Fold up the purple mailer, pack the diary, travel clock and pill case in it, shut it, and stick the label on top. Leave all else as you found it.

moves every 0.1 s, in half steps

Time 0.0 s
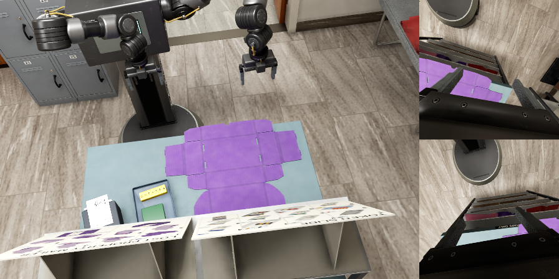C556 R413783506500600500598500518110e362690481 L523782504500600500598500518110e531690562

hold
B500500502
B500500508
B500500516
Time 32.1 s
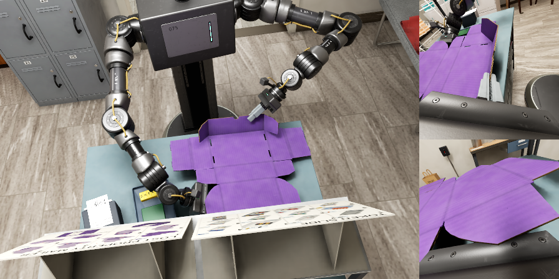C556 R489817389591542494494500400000e396768449 L512801470425551457483548586002e610760543

L495544502499498484500
L492540503498500486500
L495524502498502490500
L498508504
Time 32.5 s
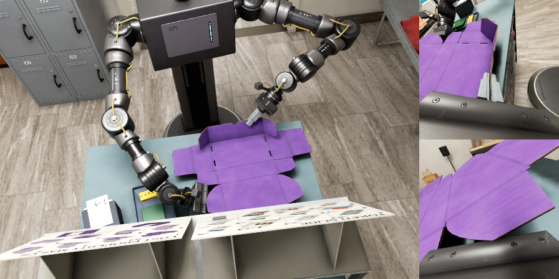C556 R489817389591542494494500400000e396768449 L511808470431556455486551585002e609763540

L501502503
L499500502503504499500
hold
hold
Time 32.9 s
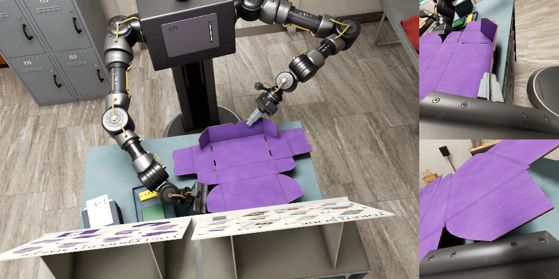C556 R489817389591542494494500400000e396768449 L511808470431557455486550585002e609762540

L499500502501502498531
hold
hold
L500500500500502500500
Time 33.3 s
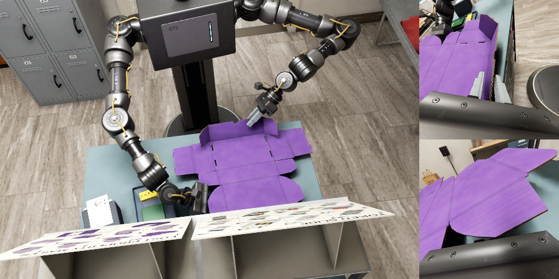C556 R489817389591542494494500400000e396768449 L511808471431557456487550586030e608762540

hold
L500500500
L499498502
L506490507
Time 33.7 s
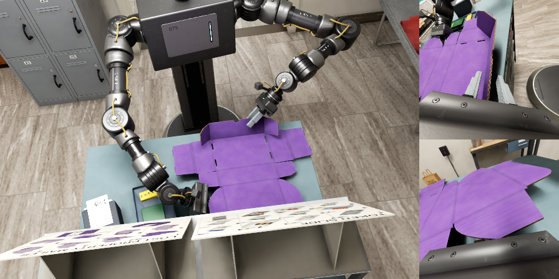C556 R489817389590542494494500400000e396768449 L511808471430557456487550586033e608762540

L514480513
L521470521
L523462522
L510454507501494503500
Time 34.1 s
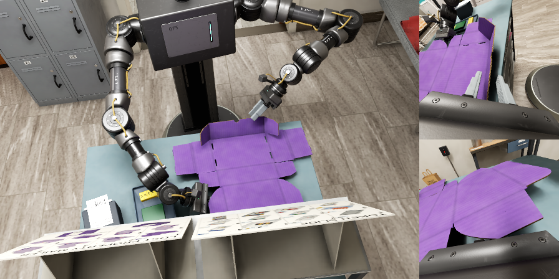C556 R489817389590542494494500400000e396768449 L516801475431557456486550585033e611758545

L492448489504486506500
L466444473508474511500
L442442464510464516500e477476423
L421452460510462516500e458478389
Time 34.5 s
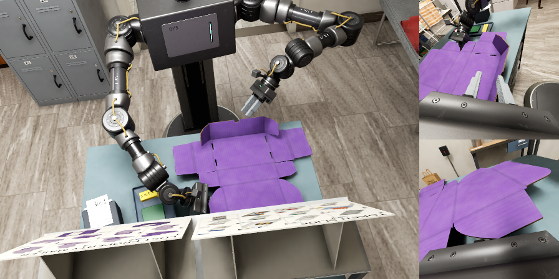C556 R489817389590542494494500400000e396768449 L507789469436554445464543583033e609753537

L406464460510462516497e433476362
L398476458510464516497
L396488462508466515500
L396498464509466513500
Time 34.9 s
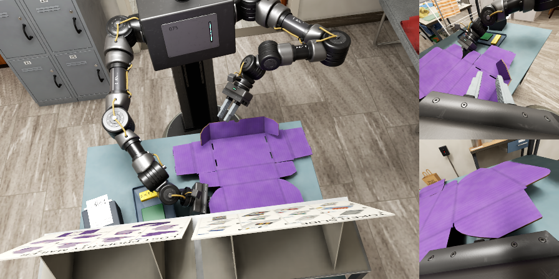C556 R489817389590542494494500400000e396768449 L485785460446551433439531573030e590747506

L395504465509468513500
L396510468509468513500e311404390
L397518469509466513500e290400416
L401528471509466513500e278416445
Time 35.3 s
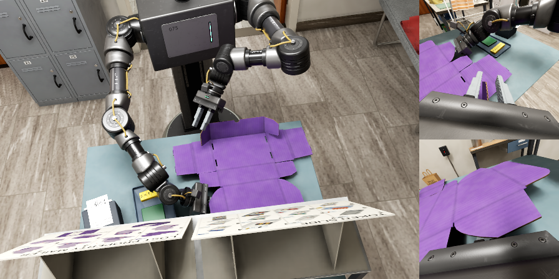C556 R489817389591542494494500400000e396768449 L462788453458551425421520558030e551729482

L403536471510462516497e273432474
L413548474512460517500e287450501
L427558476512458517500e316486514
L454562485511464514500e372522512
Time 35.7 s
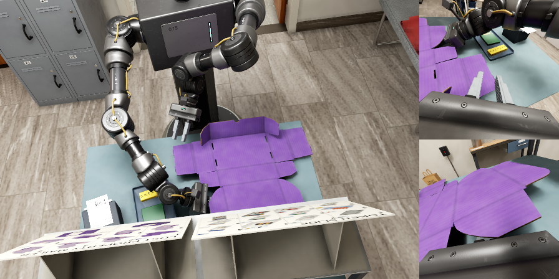C556 R489817389591542494494500400000e396768449 L444798448474553419406505534027e506720480

L480558495508472511500
L496538498506484507500
hold
hold
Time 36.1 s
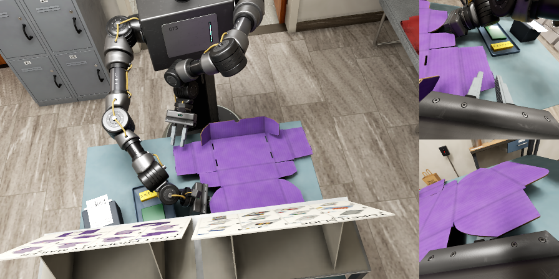C556 R489817389590542494494500400000e396768449 L443805447479554419403500525027e496726481

hold
L503520499500498500500
L506538496e499540493
L507544494500498500500e504548491
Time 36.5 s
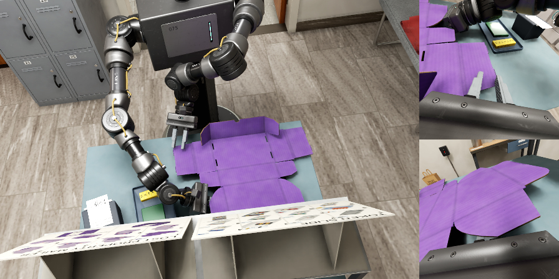C556 R489817389590542494494500400000e396768449 L443810446480554418403500524027e496730480

L509542495500496500500e503542495
L505538498e500538496
L502532501
L502526501
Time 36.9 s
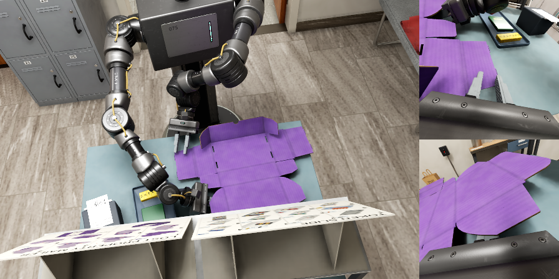C556 R489817389590542494494500400000e396768449 L444817446481553418403501522027e496738479

L502526501
L502526501
hold
hold
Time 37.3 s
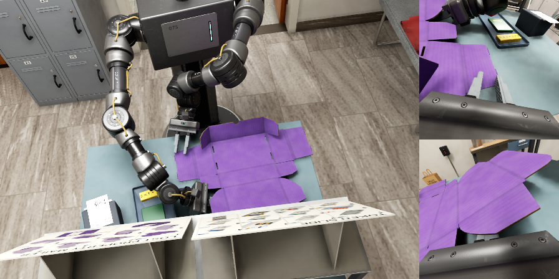C556 R489817389591542494494500400000e396768449 L444817446481551416403501522027e496739479

hold
R513480500501490498500
R525458503502480496500
R519442507500476496500
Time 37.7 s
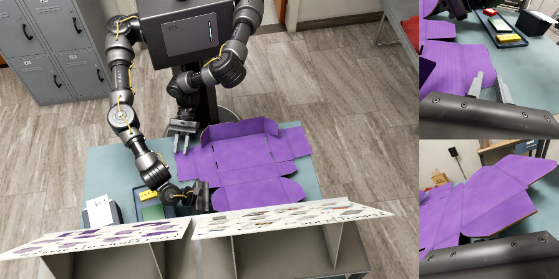C556 R492811390591540503503500400000e402765449 L444817446481551416403501522027e495739479

R506438516500476496500
R496438527502478496500
R492442536501478498500
R488452548500476500500
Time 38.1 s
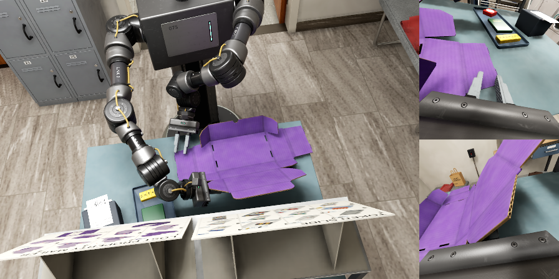C556 R491797398590538519521499402000e401756447 L444817446482551416403502522027e495739479

R488464558501476503500
R487476565500476504500
R485486564500476504500
R486496562501476503500
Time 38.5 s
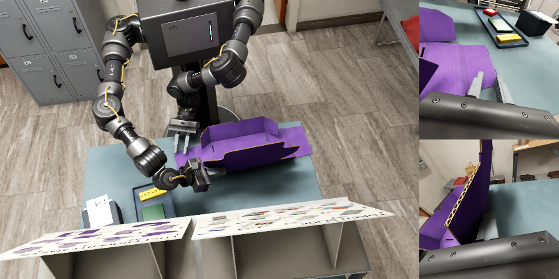C556 R488792412585541534537499407000e393750446 L444817446481551416403501522027e495739479

R486504562501478503500
R488510558499486502500
R489514555498494504500e458514504 L502524501
R488516552
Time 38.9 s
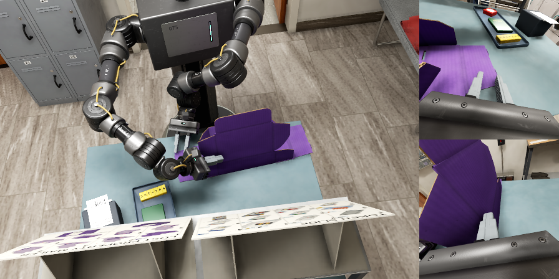C556 R486794426581544540545499411000e386750447 L444817446481551416403500522027e496739479

R490518548501500503500
R490520544500500504500
R491524542
R493524534499500502500
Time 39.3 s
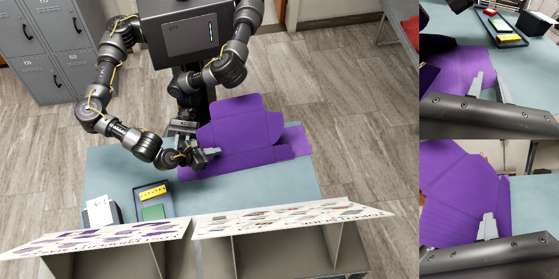C556 R484799436580546540545500411000e377754448 L444817446481551416403500522027e496739479

R494522526
R496516514501498503500
R499504497502498501500
R506484469
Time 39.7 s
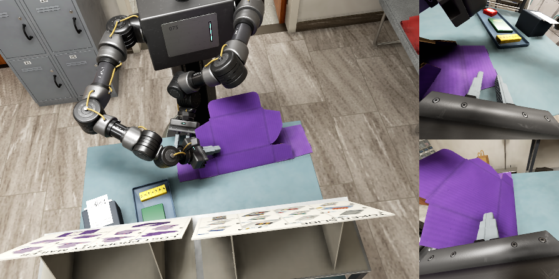C556 R483800438579546540545500411000e375756449 L444817446481551416403500522027e496739479

R510470443502500496500
R513472426503500495500
R515482421504502495500
R516486415504508497500
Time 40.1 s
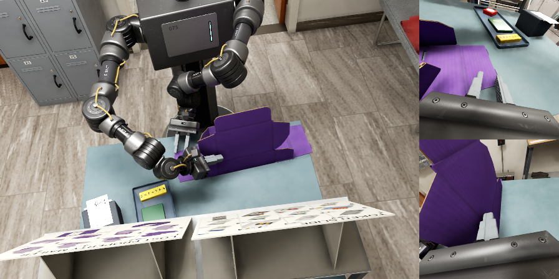C556 R486794423581543540544500410000e385751447 L444817446481551416403500522027e496739479

R518488411502514496500
R516498410503520495500
R516512410503526495500
R515522421502526496500
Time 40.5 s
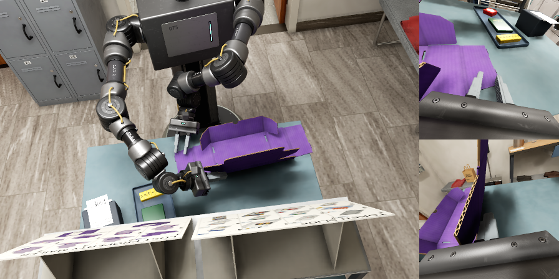C556 R489794405588539528530500405000e396751447 L444817446481551416403500522027e496739479

R509530435498522499500
R481536456497512507500
R452544475495500520500
R431562496492494531500
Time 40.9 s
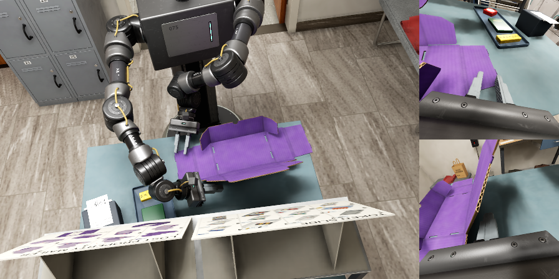C556 R483802398585548522525500403000e400753447 L444817446481551416403500522027e496739479

R427580514489492537500
R443578531490490540500
R465562536491490538500
R484534524493494523500
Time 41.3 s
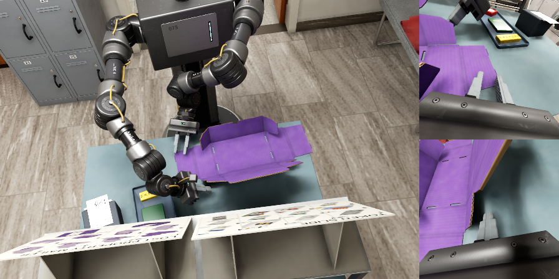C556 R473816405567571522531500405000e395747446 L444817446481551416403500522027e496739479

hold
R499504497501498503500
hold
hold
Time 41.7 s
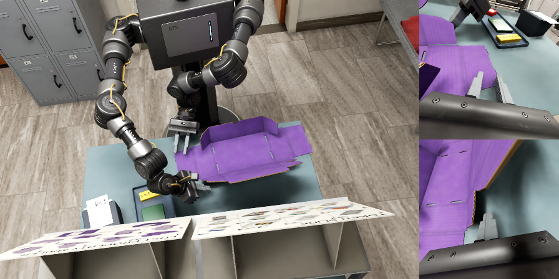C556 R472816405566572522532500405000e395746446 L444817446481551416403500522027e496739479

hold
hold
R498504495
R499506493
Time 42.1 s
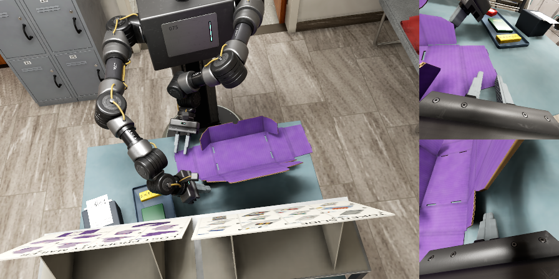C556 R472816405566572522532500405000e396746446 L444817446481551416403500522027e496739479

hold
hold
R500504496
hold
R501502503
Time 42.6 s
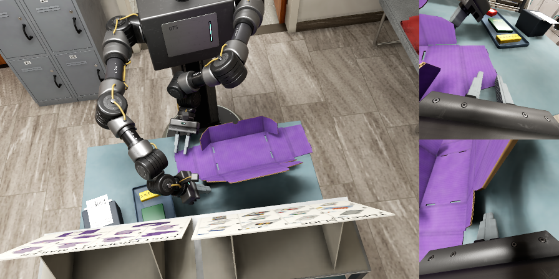C556 R473817405566572522532500405000e396746446 L444817446481551416403500522027e496739479

R506500516500498500500
R501494525
R486486529501500498500
R479478530501506498500
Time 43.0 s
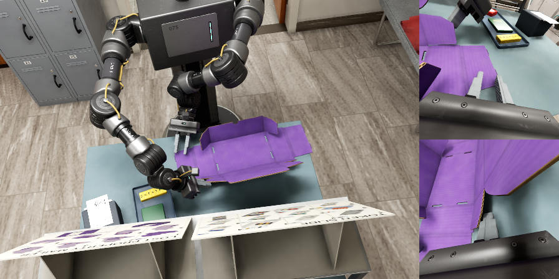C556 R472815410566572523533500406000e389745446 L444817446481551416403500522027e496739479

R482476533501514498500e422504510
R491476538502520496500e421514513
R499480539503522495500e430512513
R511482538502520496500e452510508
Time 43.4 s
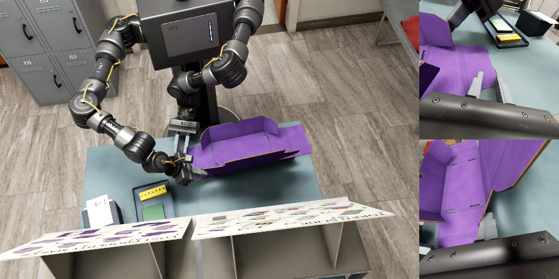C556 R470809419570570513519499402000e373746449 L444817446481551416403500522027e496739479

R523482535502520496500e471510506
R531486532502520496500
R541490526503520495500
R545494517503520495500
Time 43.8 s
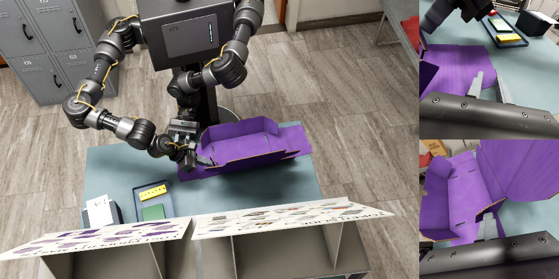C556 R476806426573568502504499400000e369749450 L444817446481551416403500522027e496740479

R546502511502516496500
R539504503501512498500
R521506499
R493504492500496500500
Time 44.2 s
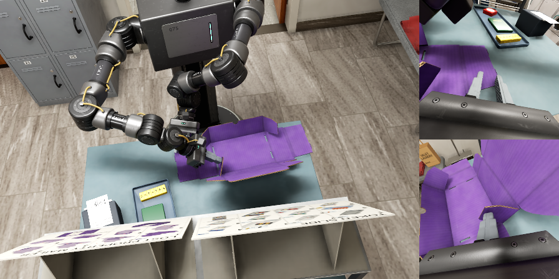C556 R484806428574567496494500400000e373750449 L444817446481551416403500522027e496740479

R458502482499484502500
R436506467500474504500 L500512500
R439518451502470505500 L500484500
R457522451500474504500 L501454498
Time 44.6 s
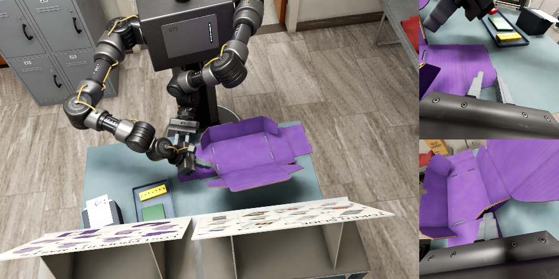C556 R473807422572569508511500401000e370748449 L444816446481553417403500522027e497738479

R483512476499486502500 L503432499e501428507
L508428506502504501500e508412511
R500498504 L517430510500510500500
L527438508501514498500
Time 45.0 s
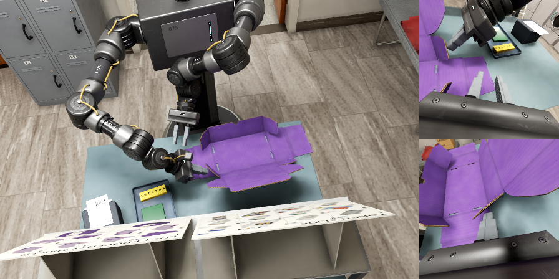C556 R470808419571569512517500402000e372747449 L446801447479554419403500526027e500722480

L533448505503514499500
R496492500497500501500 L547454504503516499500
R479472508492498498500 L566456505504522497500
R474458527485498495511 L585458503503526495497
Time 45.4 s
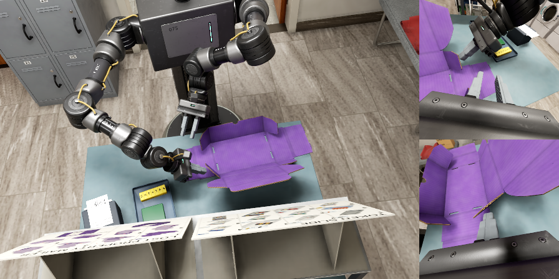C556 R468806419571570511518497402000e369745450 L456790448469556423407501538027e524714480

R486454558479498492500 L600466494503530495500
R502460585477498493517 L607476489504530497496
R514468602478498494500 L614486483504528497500e705564582
R524478609481498493510 L613494481504526497500e666552594
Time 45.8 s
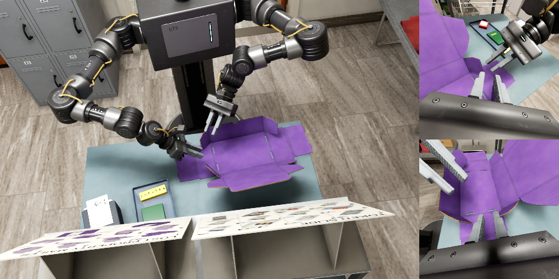C556 R468797436574567500518480404020e357743454 L479784445456559432418503556021e570723492

R529484611481498493500 L610498479504526497500
R532494610479496492510 L610504477504524497495
R536502606479496492500e535512483 L612508474502524496500
R536512592479498492500e550520484 L613514472502524496497
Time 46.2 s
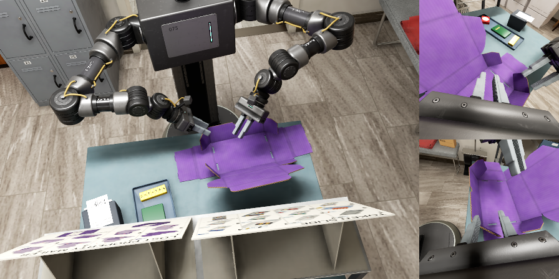C556 R475795460578562491518464409040e360745453 L503784440446562443429504571016e594732512

R530522567481498493500 L610518473504524497500
R521524539485498495500 L606522473504524495497
R507516517 L605526470504524495500
L606530468503526495500
